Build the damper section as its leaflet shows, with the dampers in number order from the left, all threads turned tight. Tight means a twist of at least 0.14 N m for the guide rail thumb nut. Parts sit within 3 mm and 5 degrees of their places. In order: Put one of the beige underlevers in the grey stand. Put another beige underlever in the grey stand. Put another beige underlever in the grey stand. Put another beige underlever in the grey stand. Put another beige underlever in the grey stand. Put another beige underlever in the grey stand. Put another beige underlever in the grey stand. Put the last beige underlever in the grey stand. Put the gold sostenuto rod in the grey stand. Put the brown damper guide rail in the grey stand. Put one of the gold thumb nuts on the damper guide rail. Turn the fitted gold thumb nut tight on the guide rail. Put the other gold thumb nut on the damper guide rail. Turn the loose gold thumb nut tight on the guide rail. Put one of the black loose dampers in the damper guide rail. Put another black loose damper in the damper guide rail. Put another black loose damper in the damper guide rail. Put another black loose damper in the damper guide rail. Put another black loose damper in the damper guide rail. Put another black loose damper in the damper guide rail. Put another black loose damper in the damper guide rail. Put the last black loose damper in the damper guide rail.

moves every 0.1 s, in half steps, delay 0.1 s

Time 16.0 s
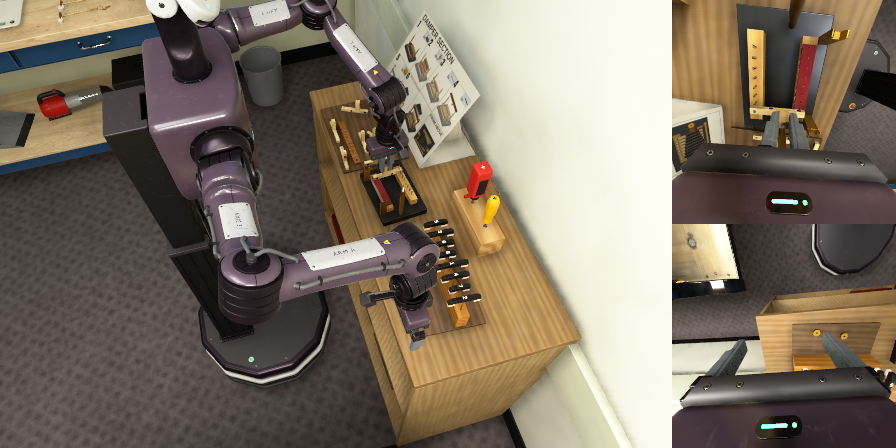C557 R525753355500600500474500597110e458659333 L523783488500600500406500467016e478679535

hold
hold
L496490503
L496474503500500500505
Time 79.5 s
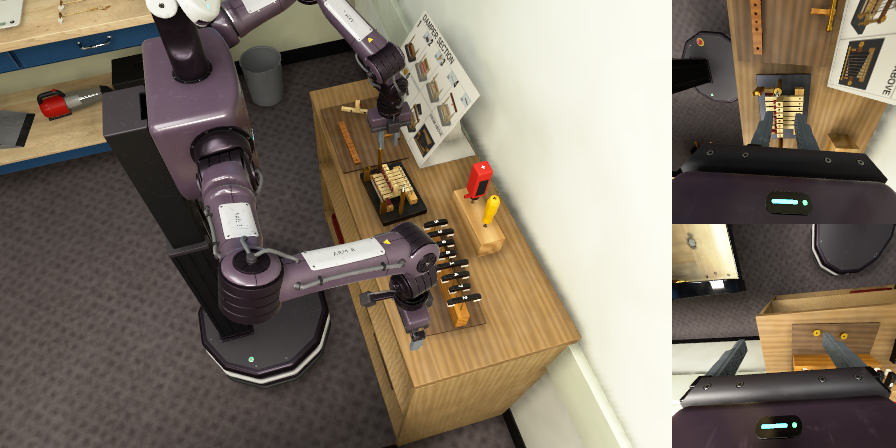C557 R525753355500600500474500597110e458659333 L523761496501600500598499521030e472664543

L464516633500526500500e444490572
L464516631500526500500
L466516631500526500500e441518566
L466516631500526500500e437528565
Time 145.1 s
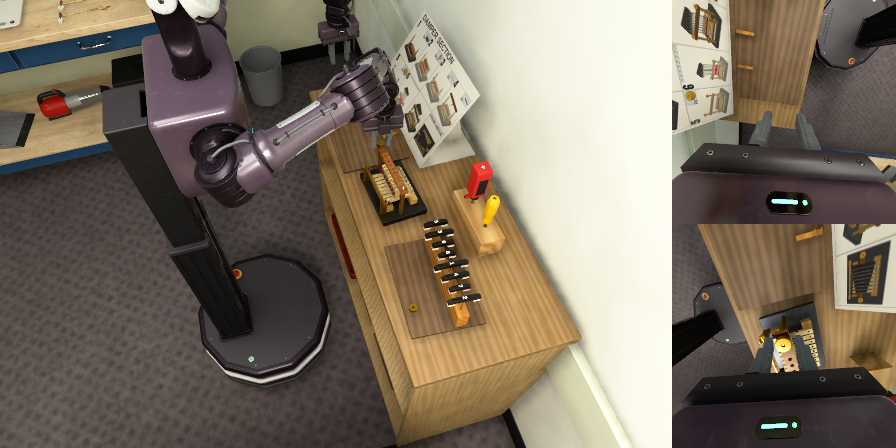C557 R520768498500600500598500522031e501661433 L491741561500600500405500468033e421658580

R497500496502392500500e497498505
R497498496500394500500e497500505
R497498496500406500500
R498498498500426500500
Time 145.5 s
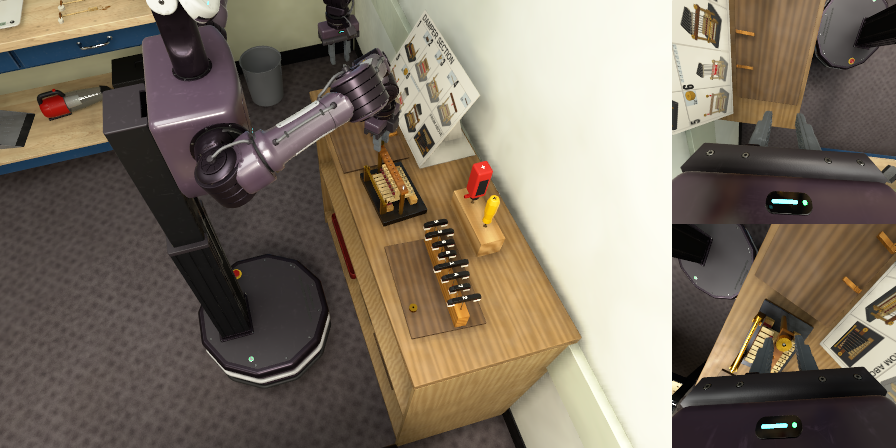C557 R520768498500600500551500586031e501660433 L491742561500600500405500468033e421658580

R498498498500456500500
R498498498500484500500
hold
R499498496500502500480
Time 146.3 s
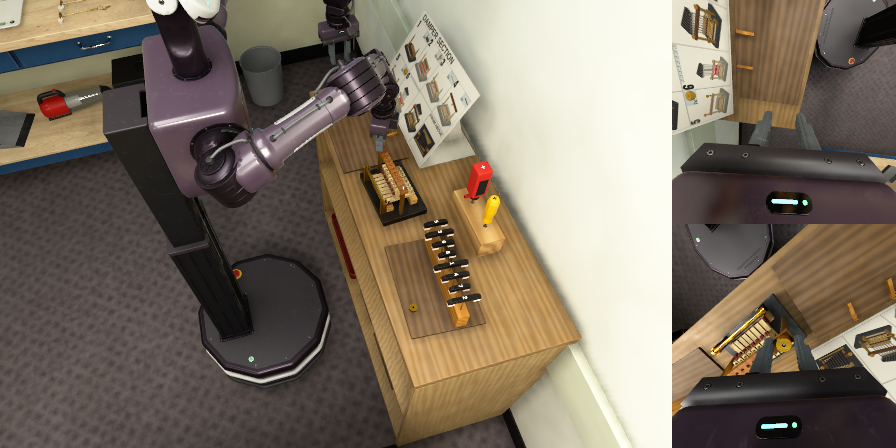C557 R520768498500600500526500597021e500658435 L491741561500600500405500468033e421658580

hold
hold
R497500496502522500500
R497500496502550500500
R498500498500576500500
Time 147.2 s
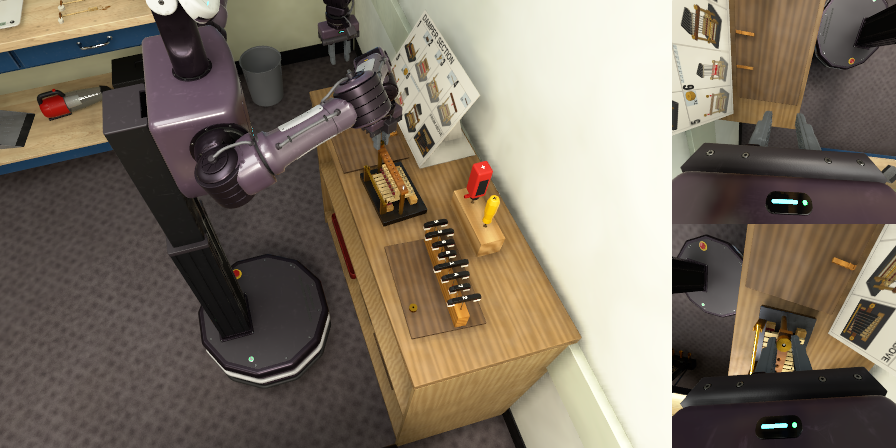C557 R520768498500600500585500552021e503664432 L491741561500600500405500468033e421658580

R500498498500608500500
R500498498500608500500
R500498498502608500500e504524499
R500498498502608500500e502512500
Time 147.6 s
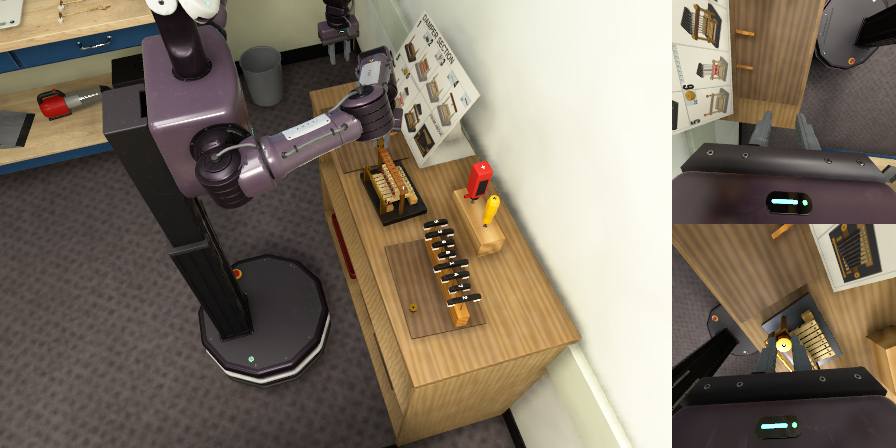C557 R519768498500600499596500472020e505672430 L491741561500600500405500468033e421658580

R500498498500608498500e499504504
R500498498500608498500e497500507
R502498498500608500500e499504504
R502498498500608500500e499504504
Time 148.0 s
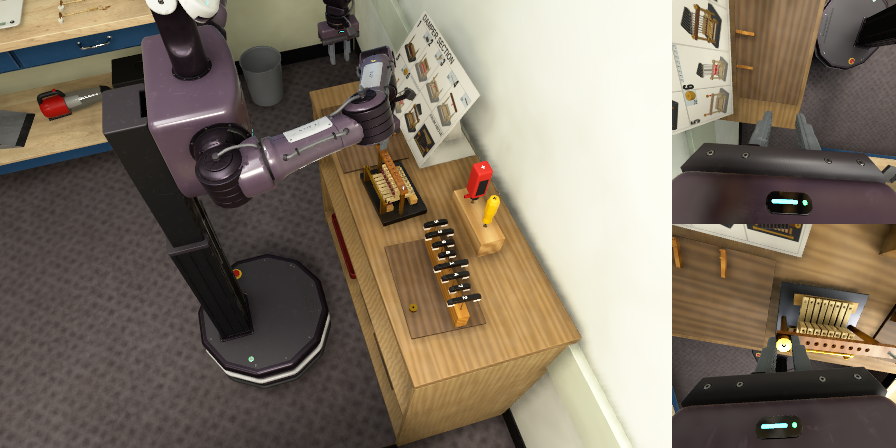C557 R519768498500600499534500406020e506673429 L491741561500600500405500468033e421658580

R502498498500608498500e499504504
R501498496500608498500e497502507
R501498496500608498500e496496509
R501498496500608498500e497500507
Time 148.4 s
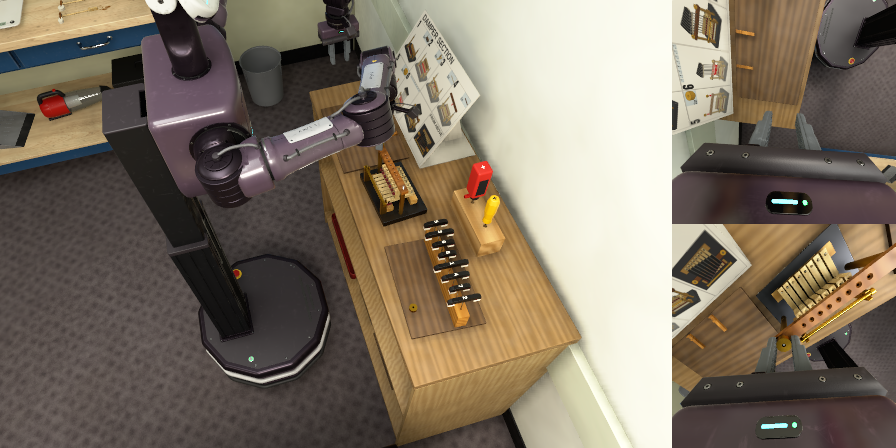C557 R519768498499600500463500407020e506674429 L491742561500600500405500468033e421658580

R501498496500608500500e499504504
R501498496500608500500e499504504
R499498496500608500500e499504504
R499498496500610500500e497500507
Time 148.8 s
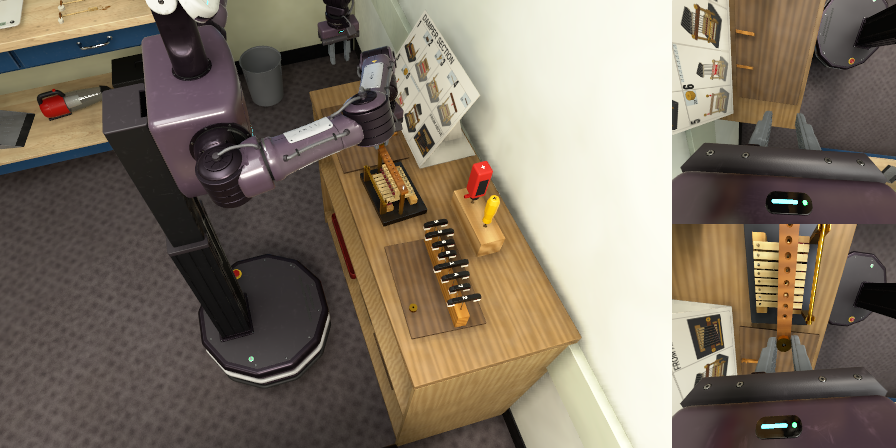C557 R519768498499600500406500465020e506674429 L491741561500600500405500468033e421658580

R499498496500610500500e497500507
R499498496500608500500e499506504
R499498496500606500500e497500507
R499498496500594500500
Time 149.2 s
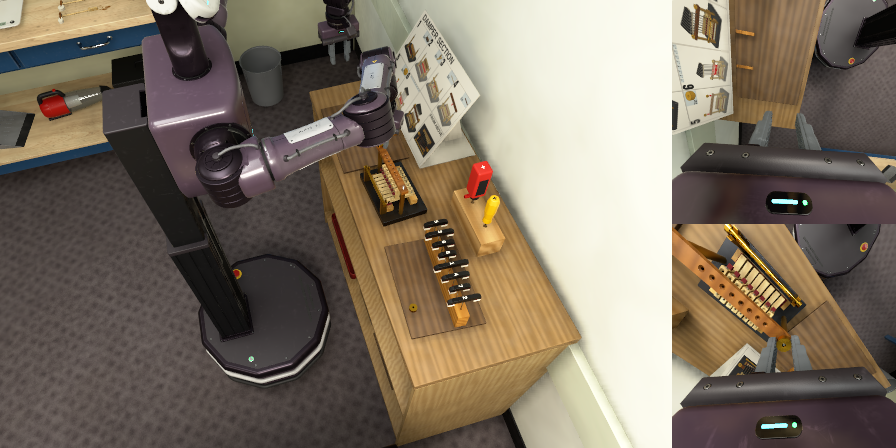C557 R519768498500600500411500546020e506674429 L491742561500600500405500468033e421658580

R499498496500574500500e500512502
R499498496500544500500
R497498496500516500500
hold
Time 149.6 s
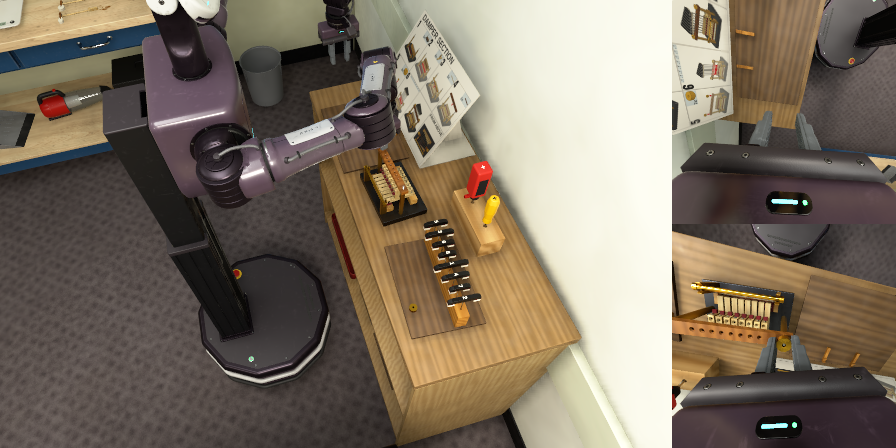C557 R520768498500600500450500586020e506675428 L491741561500600500405500468033e421658580

hold
R497498496500500500510
hold
hold
hold
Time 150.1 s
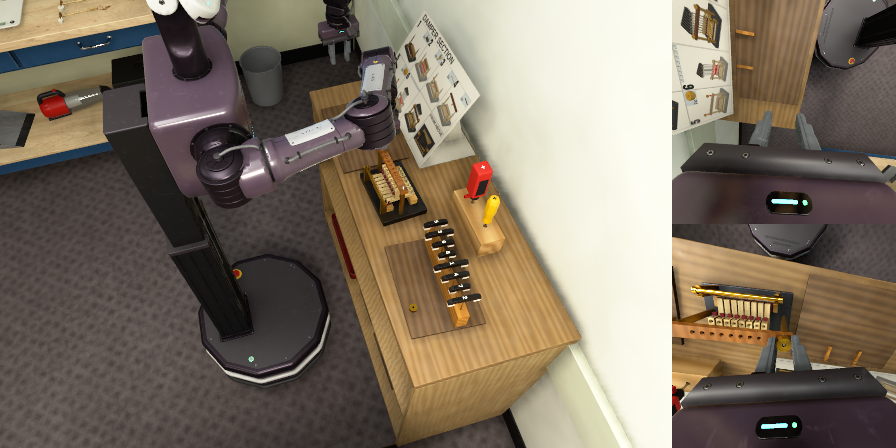C557 R520768498500600500450500587020e506675428 L491742561500600500405500468033e421658580

hold
hold
R499498496500490500500
R499498496500464500500
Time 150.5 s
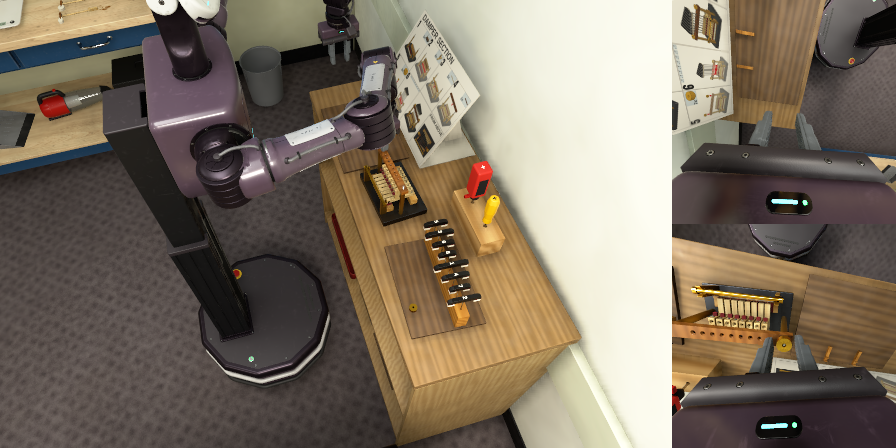C557 R520768498500600500449500586030e506675428 L491741561500600500405500468033e421658580

R498498498500436500500
R498498498500412500500e491476516
R497498496500396500500
R497498496500392500500
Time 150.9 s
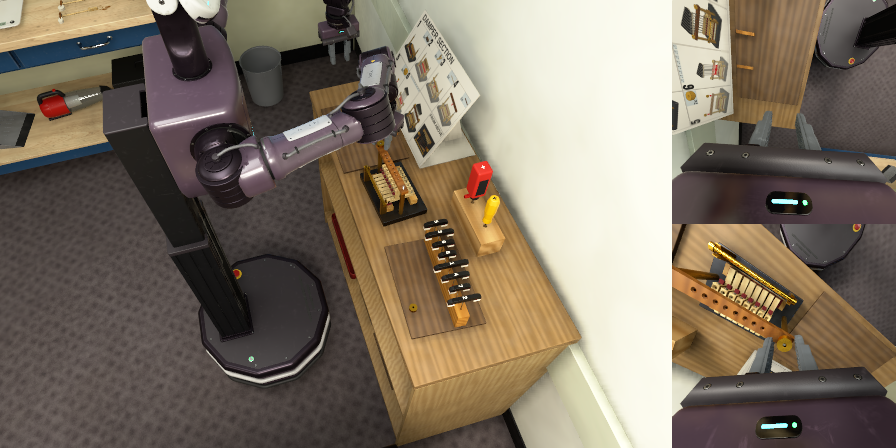C557 R520768498500600500412500547030e505672430 L491741561500600500405500468033e421658580

R497498496500392500500e487470517
R497498496502392500500
R500498498502392500500
R500500498500392500500
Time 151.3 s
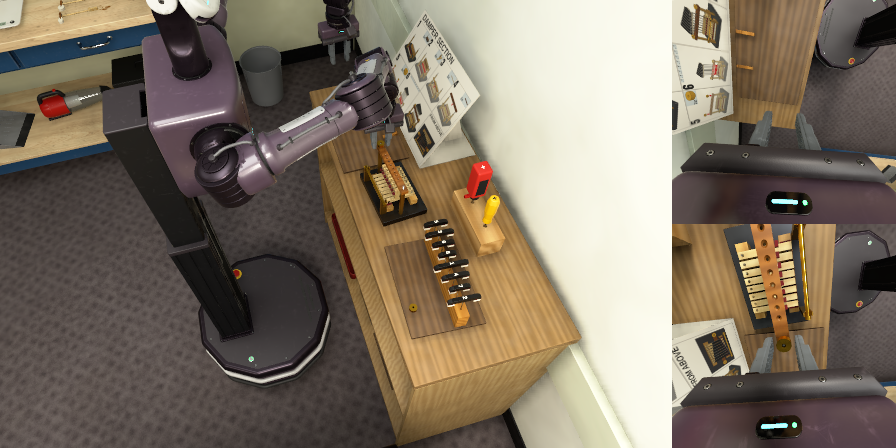C557 R520768498500600500410500456030e502663432 L491742561500600500405500468033e421658580

R497498496500392500500e490488514
R497498496500392500500e497500507
R499498496500394500500e499506504
R499498496500394500500e499506504
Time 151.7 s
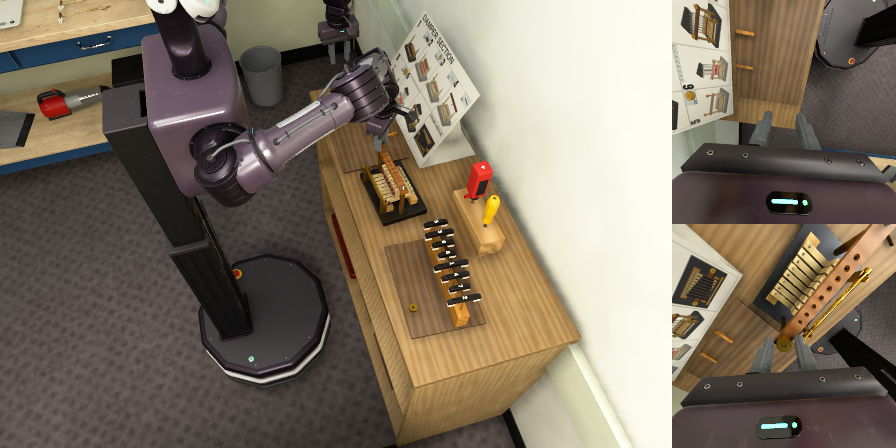C557 R520768498500600499462499408030e501661434 L491742561500600500405500468033e421658580

R499498496502392500500e499502504
R498498498502392500500e500504502
R498498498500392500500e499506504
R499500496500392500500e497502507
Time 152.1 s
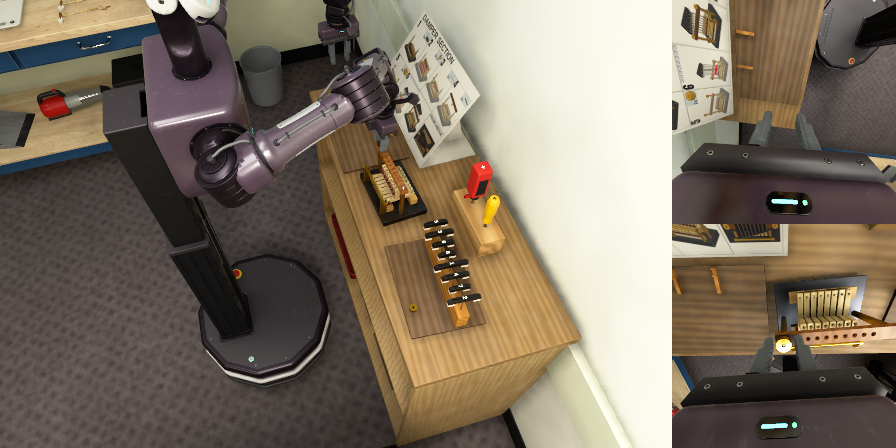C557 R519768498500600500542500409030e501661433 L491741561500600500405500468033e421658580

R499498496500392500500e499502504
R498498498500392500500e499504504
R498500498502392500500e500506502
R497498496502392500500e499502504
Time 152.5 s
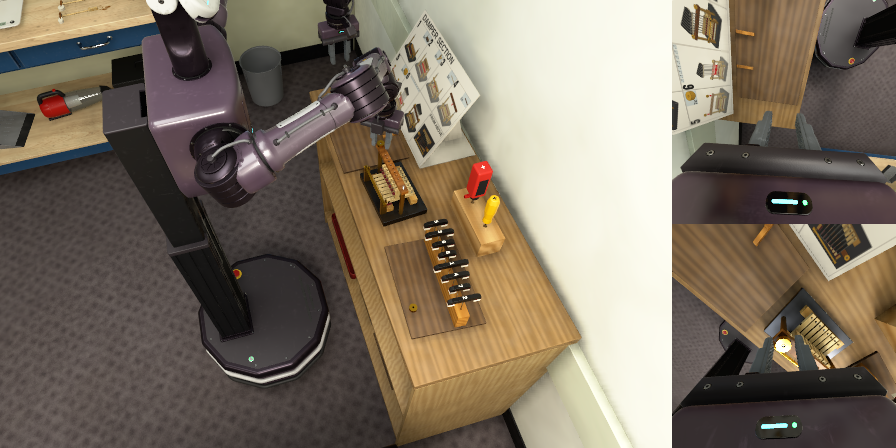C557 R520768498500600500595500470030e501661434 L491742561500600500405500468033e421658580

R499498496500392500500e497500507
R497498496500390500500e499504506
R497500496500392500500e499504504
R499500496500392500500e499508506
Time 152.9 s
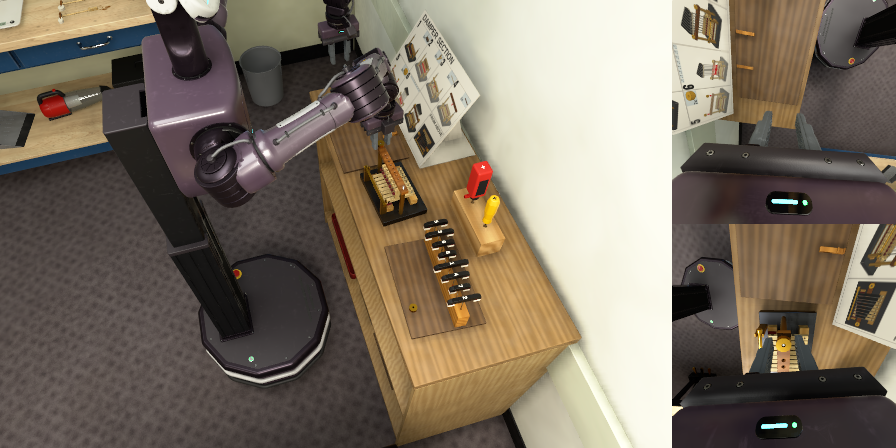C557 R520768498500600500586500551030e501661433 L491741561500600500405500468033e421658580

R497498496500398500500e499504504
R498498498500416500500
R497498496500440500500
R498498498500470500500
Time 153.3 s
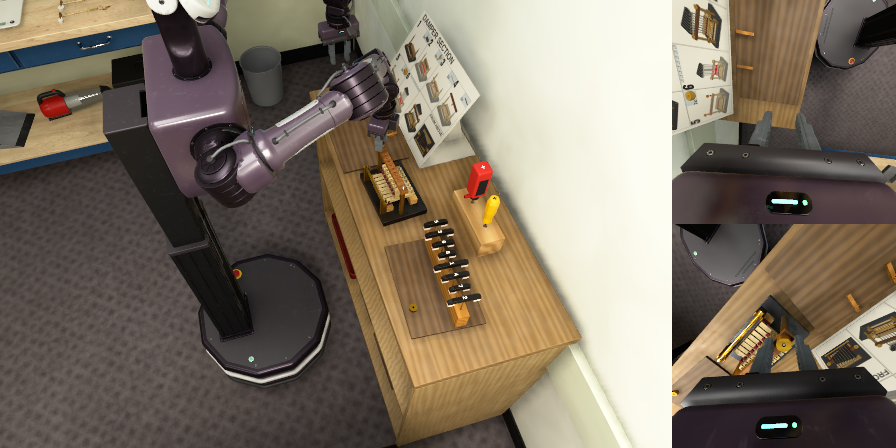C557 R520768498500600500533500594030e501660434 L491741561500600500405500468033e421658580

hold
hold
R497498496500502500480
hold
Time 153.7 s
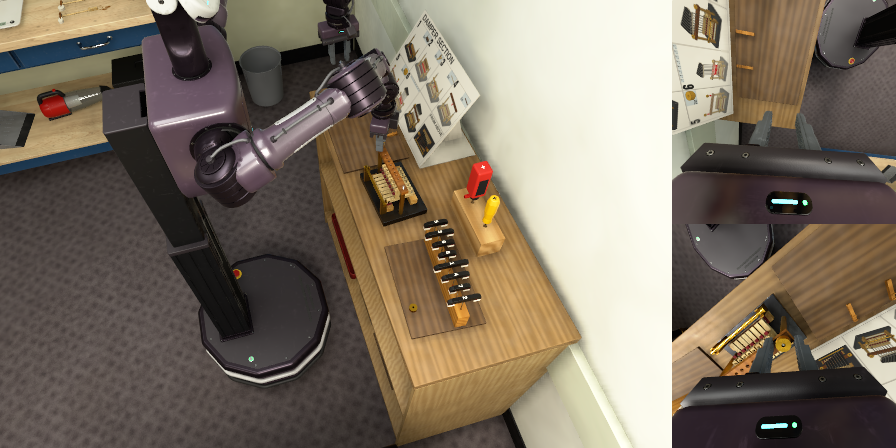C557 R520768498500600500526500597030e500659435 L491741561500600500405500468033e421658580

hold
hold
hold
hold
R499498496502510500500
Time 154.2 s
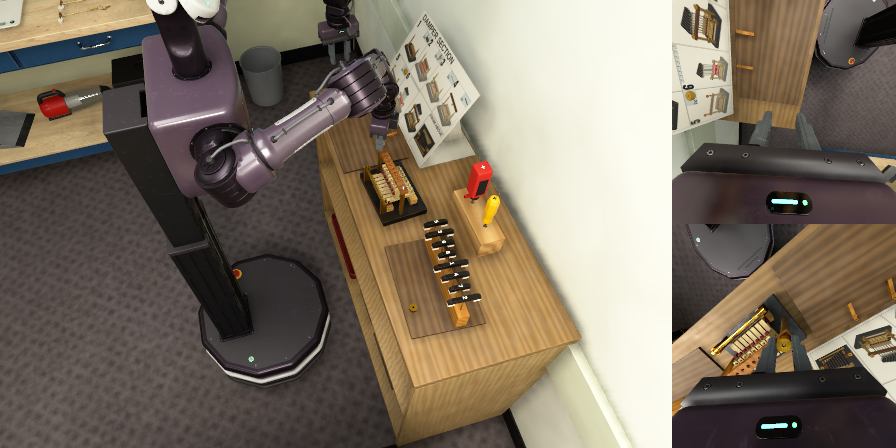C557 R520768498500600500526500597020e500659435 L491741561500600500405500468033e421658580

R499498496502536500500
R499498496500564500500
R500498498500588500500
R500498498500602500500
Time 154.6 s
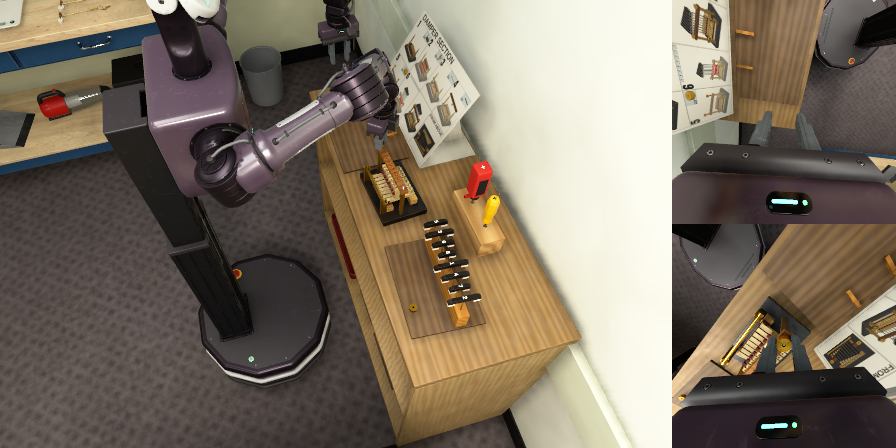C557 R519768498500600500550500586020e501661433 L491742561500600500405500468033e421658580

R500498498500608500500
R500498498500608500500
R500498498500608500500
R500498498502608500500
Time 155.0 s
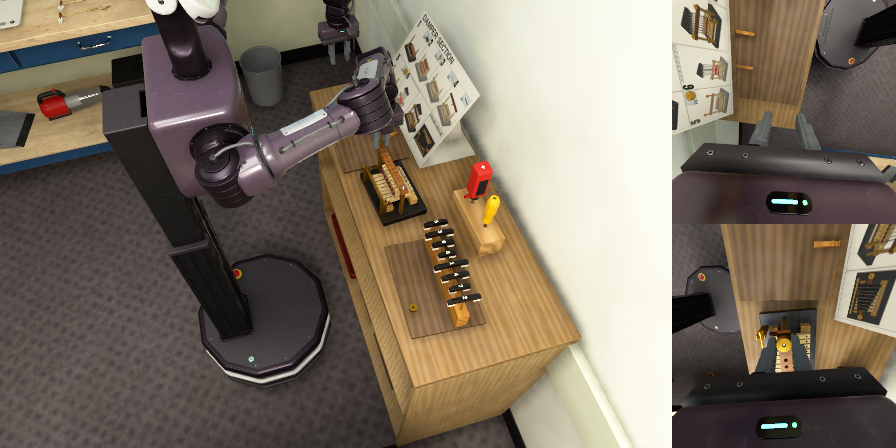C557 R519768498500600500597500523020e504668431 L491741561500600500405500468033e421658580

R500498498502608498500
R500498498500608498500e500510502
R500498498500608500500e497498507
R500498498500608500500e499504504
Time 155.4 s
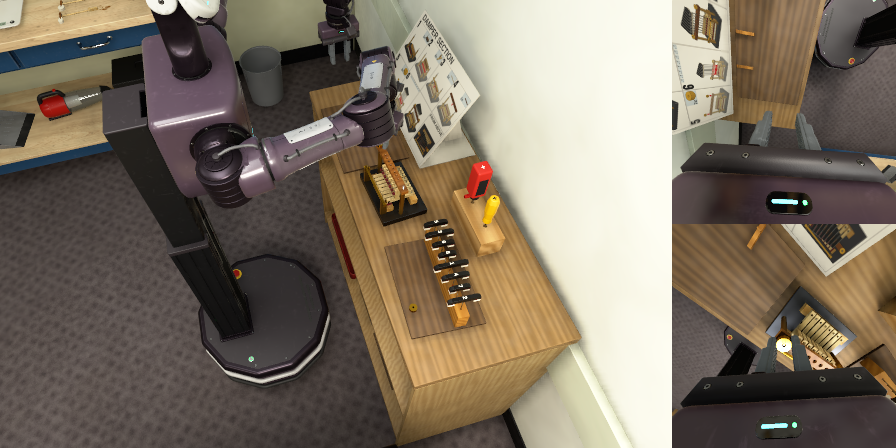C557 R519768498500600500583500444020e506673429 L491741561500600500405500468033e421658580

R500498498500608500500e497502507
R500498498500608500500e497498507
R499498496500608498500e499504504
R499498496500608498500e497500507
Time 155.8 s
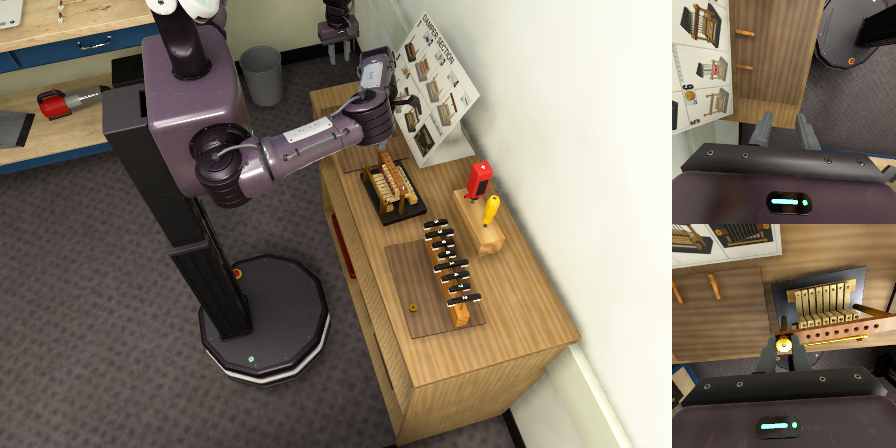C557 R519768498499600500514500401020e506673429 L491741561500600500405500468033e421658580

R499498496500608500500e496496509
R499498496500608500500e499504504
R499498496500608500500e499504504
R499498496500608500500e499504504
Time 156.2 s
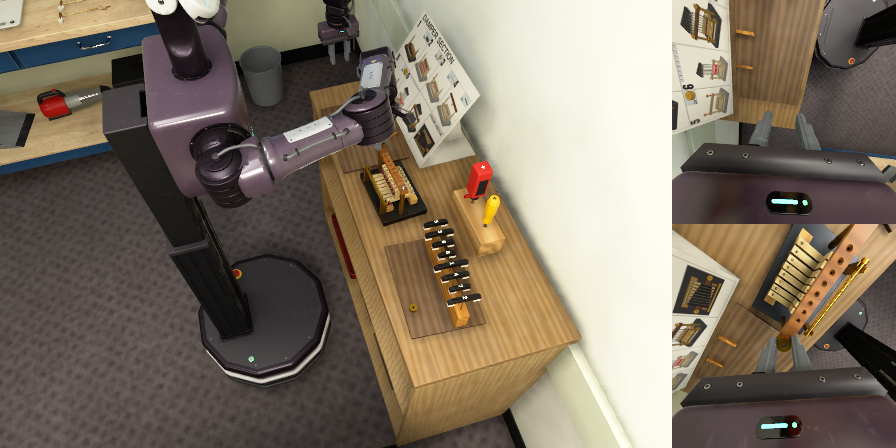C557 R519768498500600500436500423020e506673429 L491741561500600500405500468033e421658580

R499498496498608500500e496504511
R499498496500608500500e497498507
R499498496500608500500e499504504
R499498496500608500500e497502507
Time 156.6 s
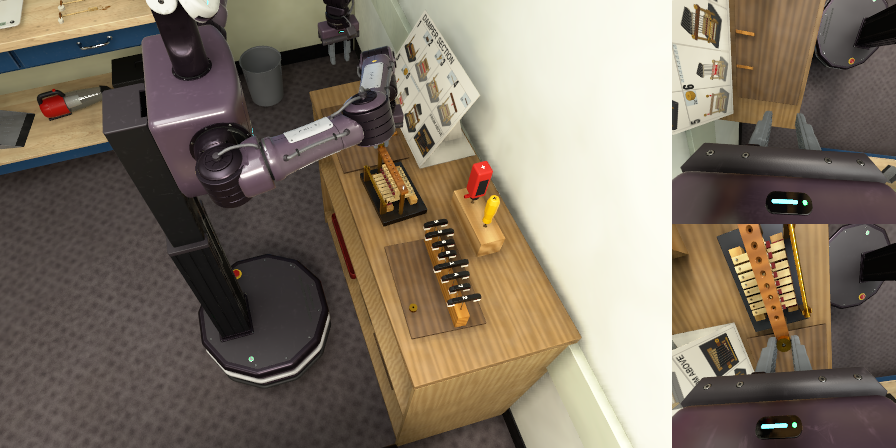C557 R519768498500600500400500495020e506673429 L491741561500600500405500468033e421658580

R499498496500608500500e497500507
R499498496500602500500e499504504
R499498496500586500500
R499498496500560500500
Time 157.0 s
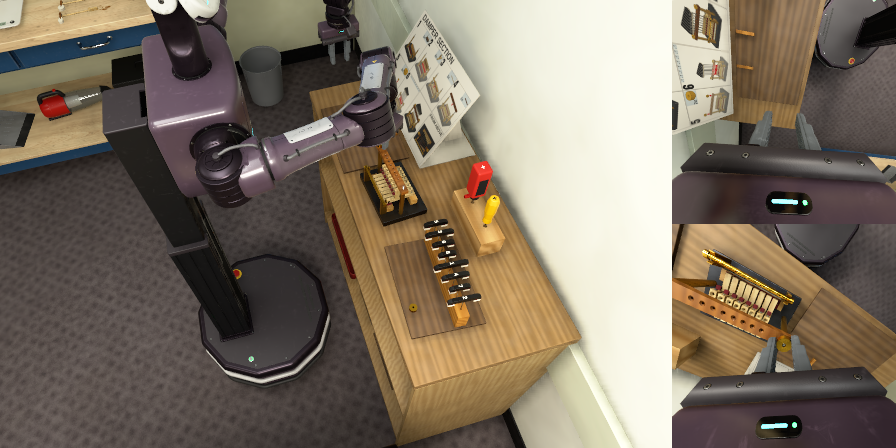C557 R519768498500600500428500569020e506674429 L491741561500600500405500468033e421658580

R499498496500530500500
hold
hold
R499498496500498500510
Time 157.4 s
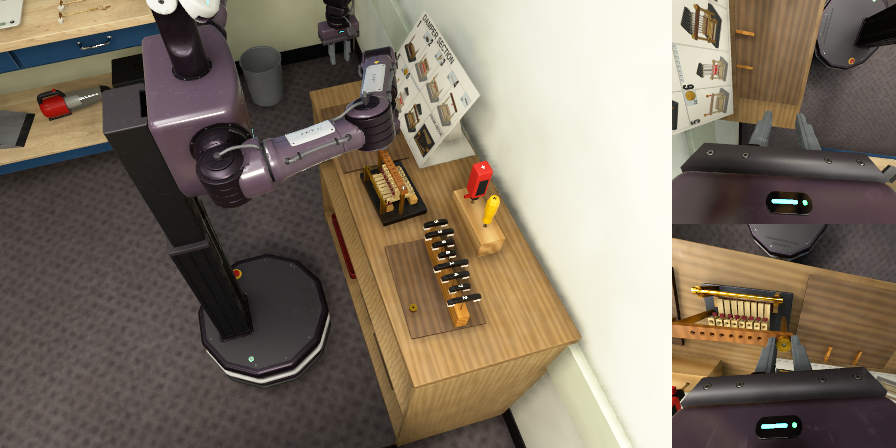C557 R519768498500600500450500587020e506676428 L491742561500600500405500468033e421658580

hold
hold
hold
R497498496500498500500
R496498499500480500500
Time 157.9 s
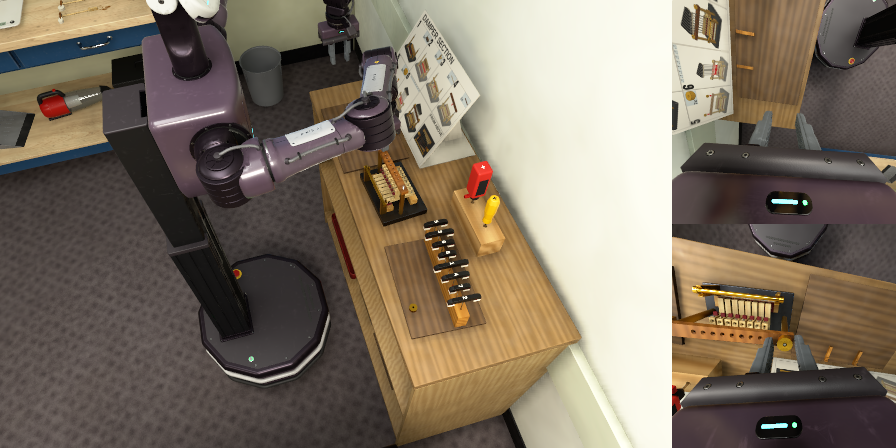C557 R520768498500600500450500587030e506676428 L491741561500600500405500468033e421658580

R496498499500454500500
R498498498500428500500e494476509
R497498496500410500500
R497498496500402500500
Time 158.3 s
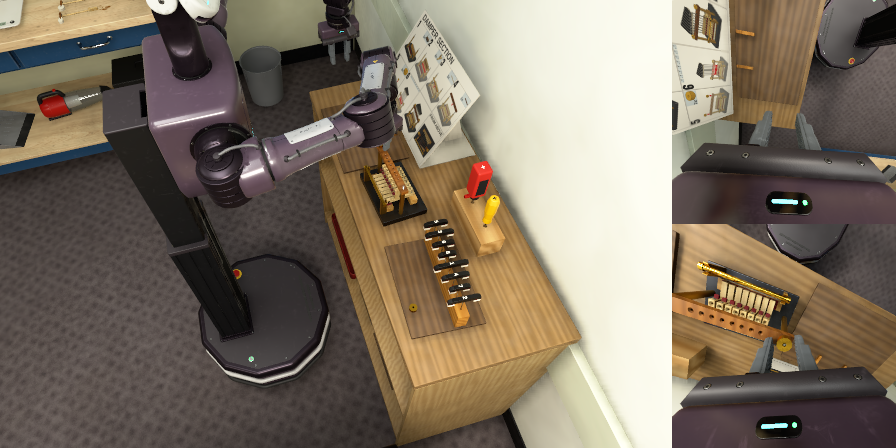C557 R520768498500600500424500565030e506673429 L491742561500600500405500468033e421658580

R497498496502400500500
R498498498502400500500e488472514
R497498496500400500500
R497498496500400500500
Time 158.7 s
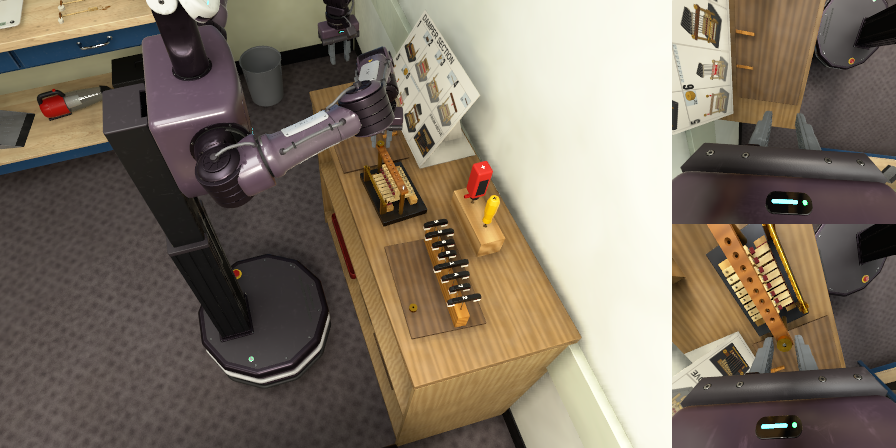C557 R520768498500600500400500495030e504667431 L491742561500600500405500468033e421658580

R500498498500400500500
R499498496500400500500
R497498496500400500500e495496507
R497498496502400500500e501506504
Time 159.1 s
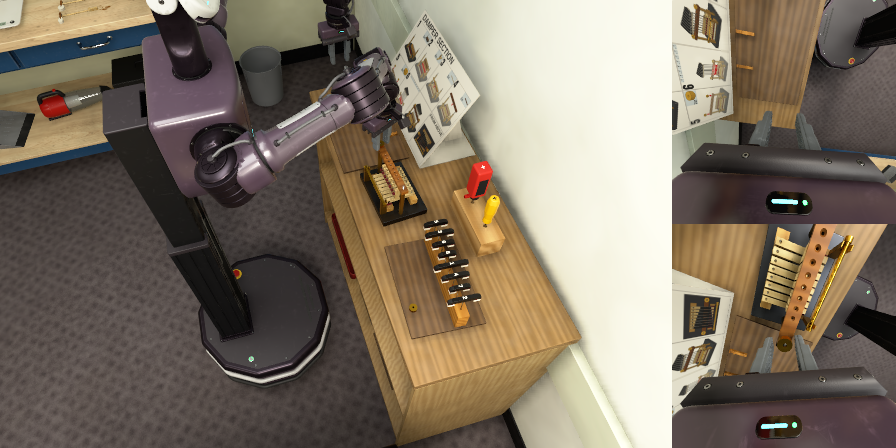C557 R520768498499600499432499427030e501661434 L491742561500600500405500468033e421658580

R499500496502400500500e499502504
R500498498500400500500e499504504
R498498498500400500500e499508506
R498500498500400500500e499504504
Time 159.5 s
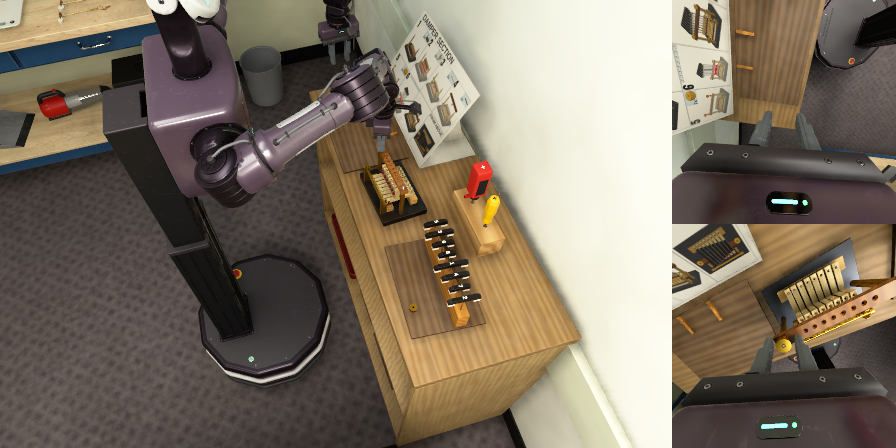C557 R520768498500600499502499400030e501661434 L491741561500600500405500468033e421658580

R499498496500400500500e499504504
R499498496502400500500e499502504
R499498496502400500500e500504502
R499498496500400500500e499504504
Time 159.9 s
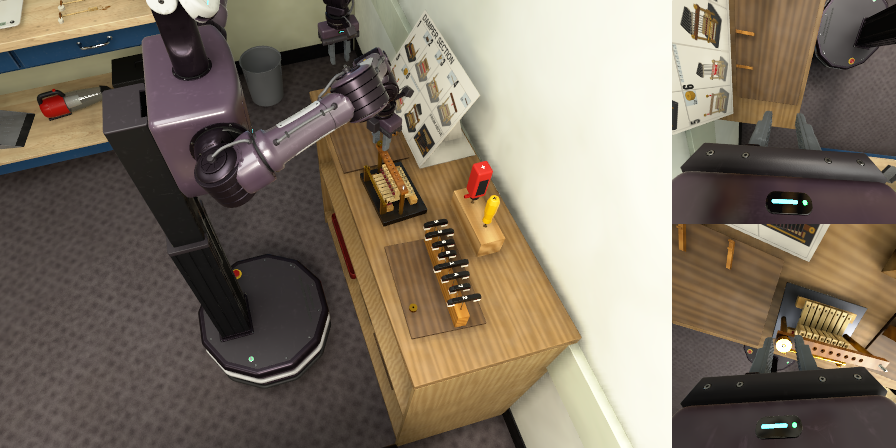C557 R520768498500600500571500430030e501661434 L491742561500600500405500468033e421658580

R497500496500400500500e497502507
R498498498500400500500e499504504
R498498498500400500500e500506502
R497498496500414500500
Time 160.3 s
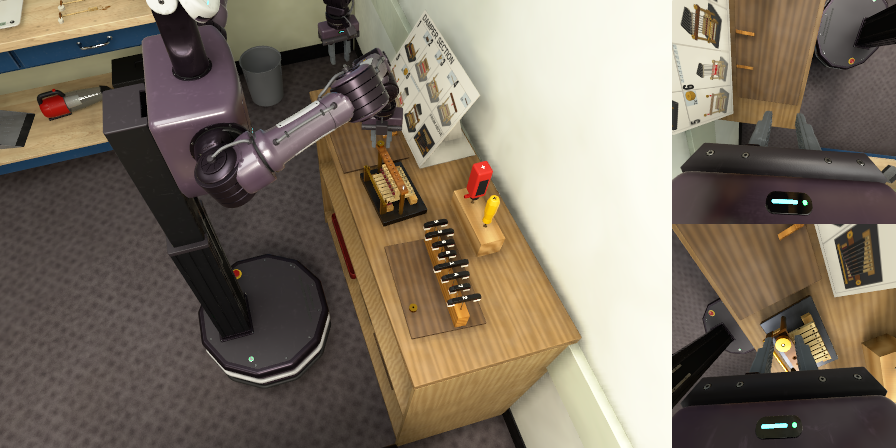C557 R520768498500600500600500509030e501661433 L491741561500600500405500468033e421658580

R497498496500432500500e500506502
R497498496500458500500
R499500496
hold
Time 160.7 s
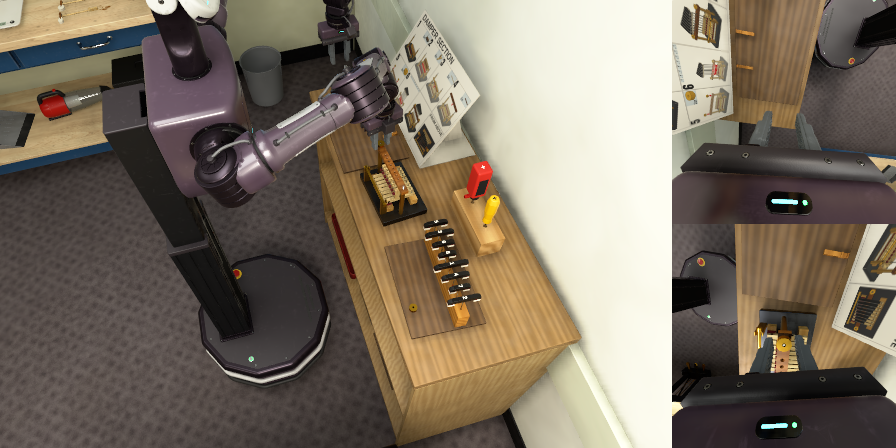C557 R519768498500600500587500549030e501661433 L491742561500600500405500468033e421658580

R498498498502500500481
hold
hold
hold
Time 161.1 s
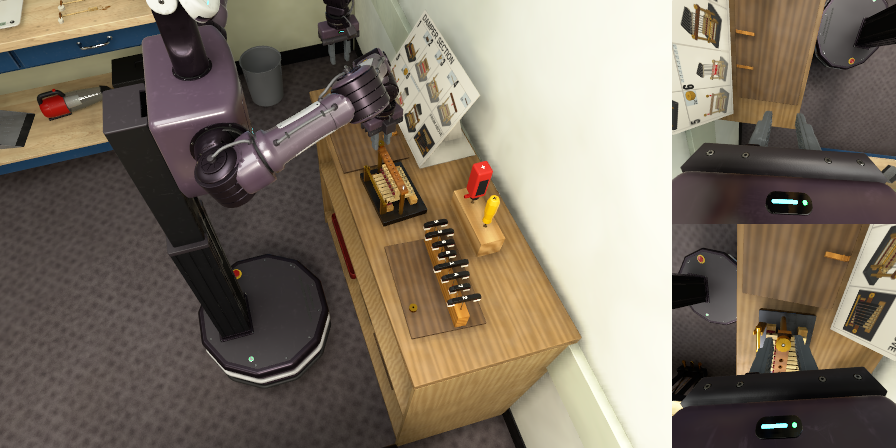C557 R520768498500600500586499551026e502661433 L491742561500600500405500468033e421658580

hold
hold
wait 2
R499500496500526500500
R499500496500556500500
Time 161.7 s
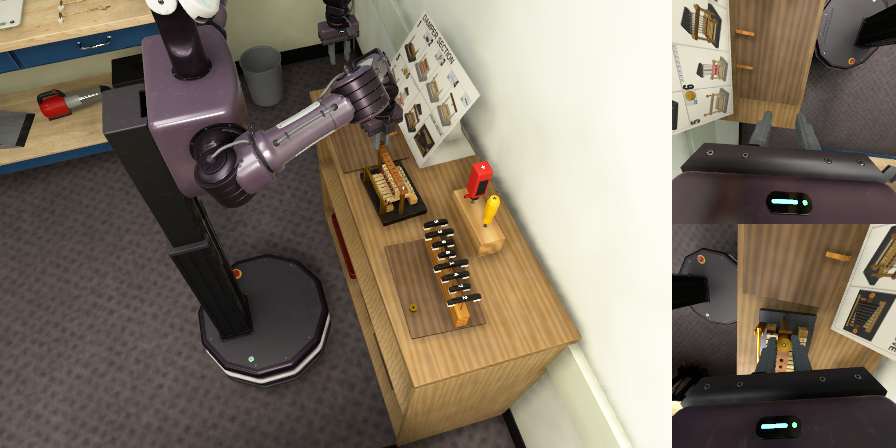C557 R519768498500600500588500548020e501661433 L491741561500600500405500468033e421658580

R499500496500578500500
R499500496500592500500
R499500496500598500500
R499498496500600500500
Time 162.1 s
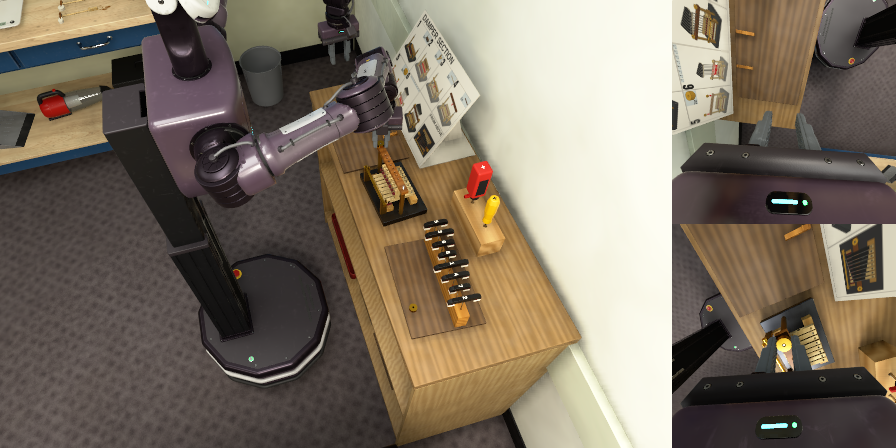C557 R519768498500600500599500488020e504666431 L491742561500600500405500468033e421658580

R499498496500600500500
R499498496500600500500
R499498496500600500500e501516504
R499498496500600500500e498508509
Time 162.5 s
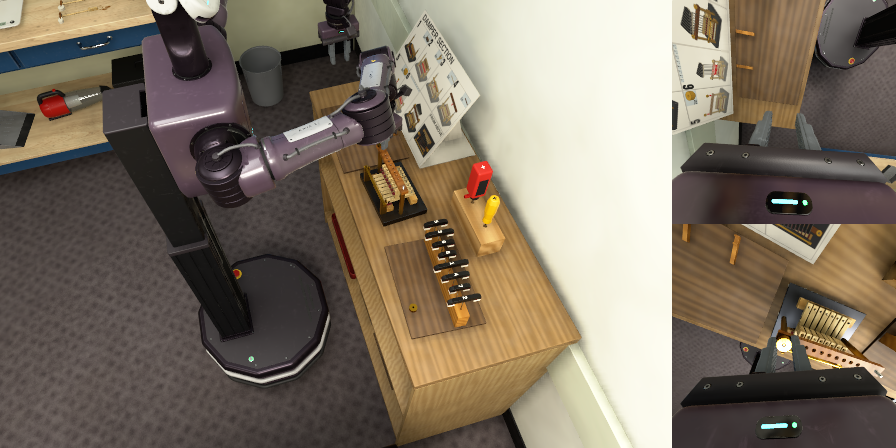C557 R519768498500600500555500416020e506673429 L491741561500600500405500468033e421658580

R499498496500600500500e497500507
R499498496500598500500e496496509
R499498496500582498500
R499498496500566498500e498508509
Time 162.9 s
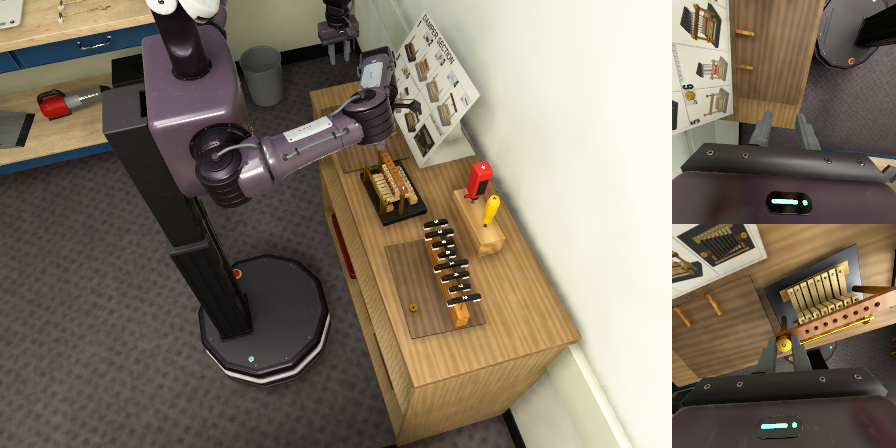C557 R519768498500600500493500400020e506673429 L491742561500600500405500468033e421658580

R499498496500558500500
R499498496500554500500e497498507
R499498496500552500500
R499498496500550500500e496496509
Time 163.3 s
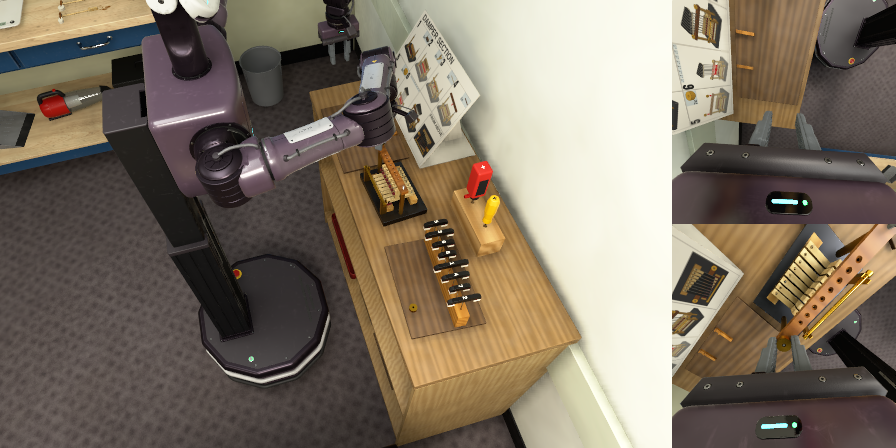C557 R519768498500600500451500413020e506674429 L491741561500600500405500468033e421658580

R499498496500550500500
R499498496500550500500e496502511
R499498496500550500500
R499498496500550500500e497498507
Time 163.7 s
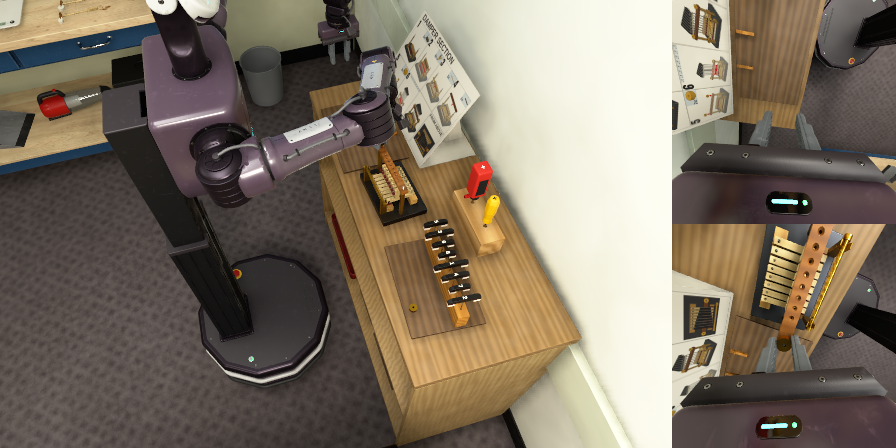C557 R519768498500600500421500438020e506673429 L491741561500600500405500468033e421658580

R499498496500552500500
R499498496500552500500e496506511
R499498496500552500500e494498513
R499498496500550500500
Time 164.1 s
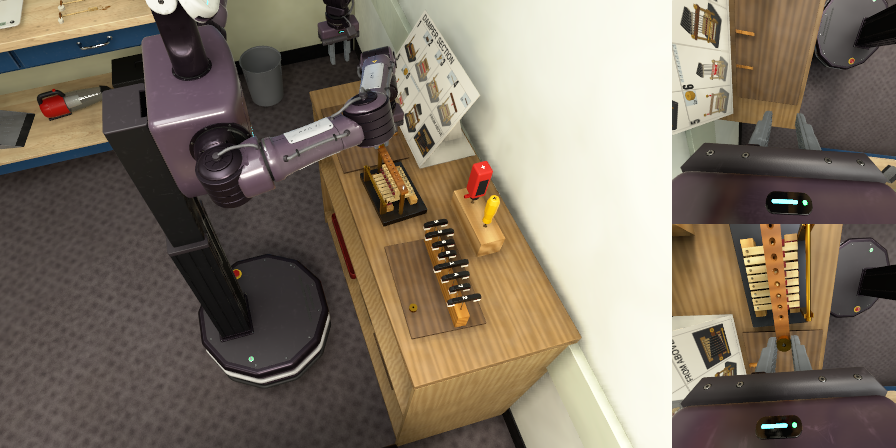C557 R519768498500600500404500474020e506674429 L491742561500600500405500468033e421658580

R499498496500550500500
R499498496500552500500e497500507
R499498496500552500500e496492509
R499498496500550500500
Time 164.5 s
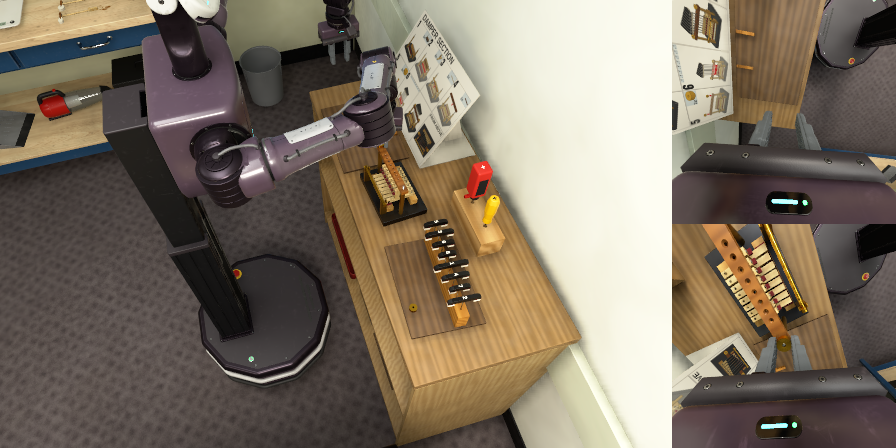C557 R519768498500600500401500512020e506674429 L491742561500600500405500468033e421658580

R499498496500538500500
R498498498500484500500
hold
hold
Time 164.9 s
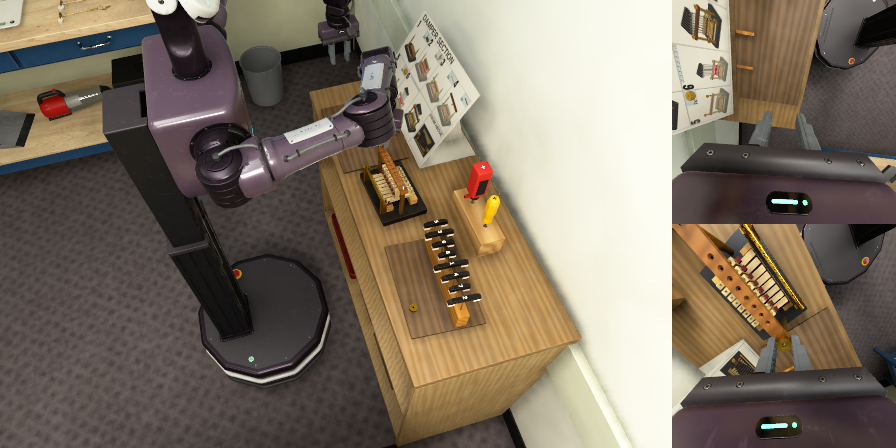C557 R519768498499600500402499520021e506674429 L491741561500600500405500468033e421658580

hold
hold
R499498496502518500500
R499498496500538500500
R499498496500546500500e497498507
